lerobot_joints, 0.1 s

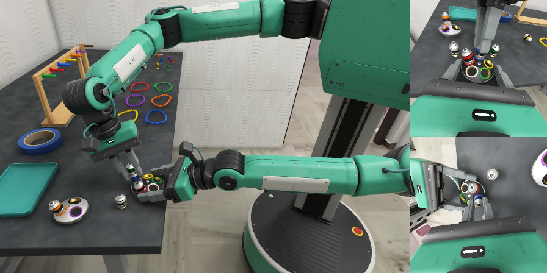R joints 74 62 -85 77 -75 82 -33, 604 -454 48, -12 32 -94, 68 -66 -32, 21. L joints 54 -19 -81 51 -127 18 -3, 588 -415 16, 31 -86 -40, -94 -34 0, 79. Torso joints 610. Camera 924 -87 471, -73 -39 -56, -50 87 4
{"right_j1.pos": 74.1, "right_j2.pos": 61.8, "right_j3.pos": -84.7, "right_j4.pos": 76.7, "right_j5.pos": -75.3, "right_j6.pos": 82.3, "right_j7.pos": -32.7, "right_grip.pos": 19, "left_j1.pos": 54.0, "left_j2.pos": -18.6, "left_j3.pos": -80.6, "left_j4.pos": 51.2, "left_j5.pos": -126.6, "left_j6.pos": 17.5, "left_j7.pos": -3.0, "left_grip.pos": 72, "t1.pos": 609.6}

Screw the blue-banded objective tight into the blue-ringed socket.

{"right_j1.pos": 74.7, "right_j2.pos": 61.8, "right_j3.pos": -85.5, "right_j4.pos": 76.7, "right_j5.pos": -75.1, "right_j6.pos": 82.2, "right_j7.pos": -4.5, "right_grip.pos": 14, "left_j1.pos": 53.9, "left_j2.pos": -18.6, "left_j3.pos": -80.3, "left_j4.pos": 51.2, "left_j5.pos": -127.3, "left_j6.pos": 17.8, "left_j7.pos": -2.5, "left_grip.pos": 63, "t1.pos": 609.7}
